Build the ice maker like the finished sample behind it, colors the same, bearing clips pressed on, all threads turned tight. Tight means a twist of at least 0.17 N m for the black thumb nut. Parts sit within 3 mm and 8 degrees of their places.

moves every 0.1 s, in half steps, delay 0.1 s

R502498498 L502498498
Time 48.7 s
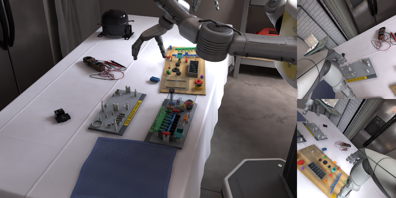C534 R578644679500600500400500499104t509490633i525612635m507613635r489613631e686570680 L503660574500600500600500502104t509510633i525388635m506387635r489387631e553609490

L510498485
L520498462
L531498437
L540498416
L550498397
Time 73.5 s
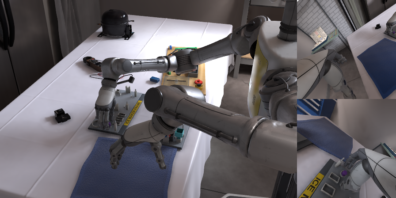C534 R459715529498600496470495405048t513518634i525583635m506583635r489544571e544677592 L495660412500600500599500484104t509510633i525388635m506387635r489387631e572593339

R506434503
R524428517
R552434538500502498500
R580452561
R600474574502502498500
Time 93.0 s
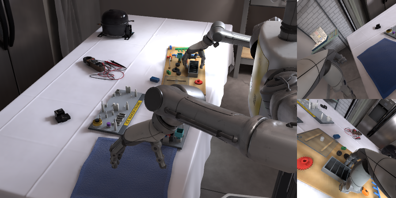C534 R563715652500600500401500517061t512512634i526589635m507590635r489544571e666673611 L495660412500600500599500484104t509510633i525388635m506387635r489387631e571593339

hold
R502500498
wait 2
Rt500502500i500498500m500499500
Rt501505500i500495500m500496500
Ri500495500
Rt501505500i500495500m500495500
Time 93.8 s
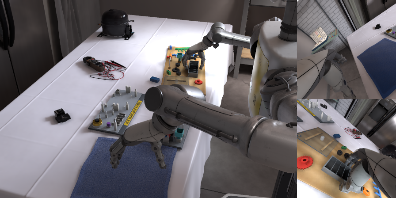C534 R563715652500600500401500517058t513514634i525588635m507589635r489544571e666673611 L495660412500600500599500484104t509510633i525388635m506387635r489387631e571593339

Rt501504500i500495500m500496500
Rt501504500i500495500m500496500
Rt500499500i500501500m500496500
Rt500503500i500499500m500499500
Rt501513498i499495499m500496499r500500498
Rt502522496i499489499m500492498r500500497
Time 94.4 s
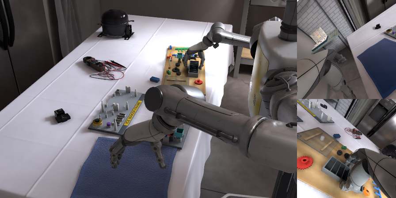C534 R563715652500600500401500517050t513517634i526583635m507583635r489544571e666673611 L495660412500600500599500484104t509510633i525388635m506387635r489387631e571593339

Rt502524495i499489498m500490497r500500497
Rt502523495i499487498m499489497r500500497
Rt502523495m499488497r500500497
Rt502523495r500500497
Rt502523495r500500497
R502496500t502524495r500501497
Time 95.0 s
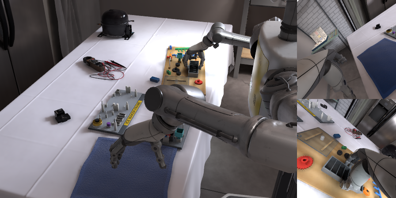C534 R563715652500600500401500517047t513519634i526582635m507582635r489544566e666673611 L495660412500600500599500484104t509510633i525388635m506387635r489387631e571593339

R502482500t502524495m500489498r500501497
R500464498t501524495r500501497
R496442496t501524495r500501498e499482512
R491426491500502500500t501524495
R471418475t501524495m499489497r500502499
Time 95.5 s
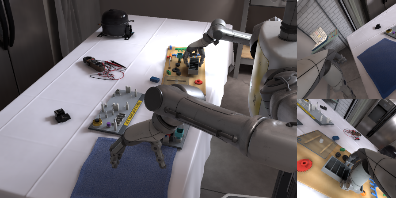C534 R563709652500600500401500517047t513519634i526582635m507582635r489545561e666671613 L495660413500600500599500484104t509510633i525388635m506387635r489387631e571593339

R445420454502504500500t501524495
R421434435502504500500t501524495
R408452423502504500500t501524495
R401468416502504500500t501524495
R397480414t501524495
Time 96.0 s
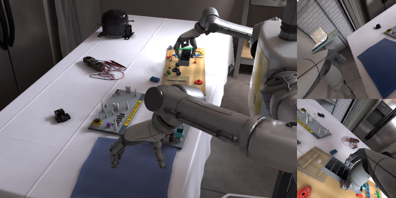C534 R547692640501600501402500520047t513519634i526582635m507582635r489547560e655666622 L495660412500600500599500484104t509510633i525388635m506387635r489387631e571593339

R397488414500504500500t501524495
R397494414500504500500t501524495e378514529
R397496414500504502500t501524495e371522516
R397496414500504502500t501524495e365524505
R397496414502504502500t501524495e360524494
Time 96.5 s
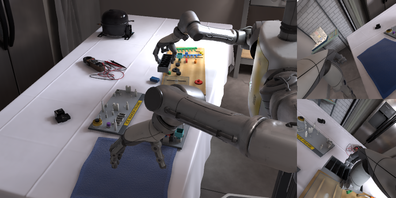C534 R520690618501600503403501524047t513519634i526582635m507582635r489547560e626668631 L495660412500600500599500484104t509510633i525388635m506387635r489387631e571593339

R397498412t501524495e355528480
R397496412500502502500t501524495
R397496414500504500500t501524495
R399498416t501524495
R402500419502502502500t501524495
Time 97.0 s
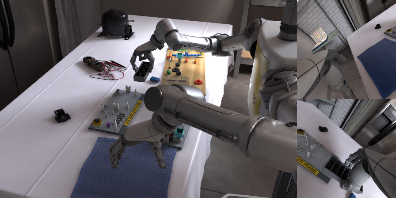C534 R493690596502600504404501528047t513519634i526582635m507582635r489547560e589674625 L495660412500600500599500484104t509510633i525388635m506387635r489387631e571593339

R414508426502502502500t501524495
R429520438500504502500t501524495
R454538461t501524495
R480550484t500524495
R498548498500500500500t500524495
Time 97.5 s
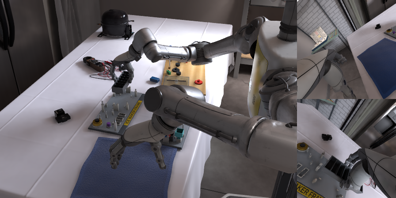C534 R472694578502600505405500530047t513519634i526582635m507582635r489547560e565678612 L495660412500600500599500484104t509510633i525388635m506387635r489387631e572593339

R504536502t500524495
R504518502t500524495
R502506500500500502500t500524495
Rt500524495
Rt500524495
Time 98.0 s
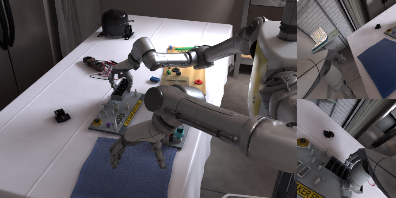C534 R471702578502600505405500530047t513519634i526582635m507582635r489547560e567682610 L495660412500600500599500484104t509510633i525388635m506387635r489387631e572593339

Rt500524495
Rt500524495
Rt500524495
Rt500524495
Rt500524495
Rt500524495
Rt500524495
Rt500524495
R502500500t500524495
R502504500t500524495
R500508500502502502500t500524495
R500508500t500524495
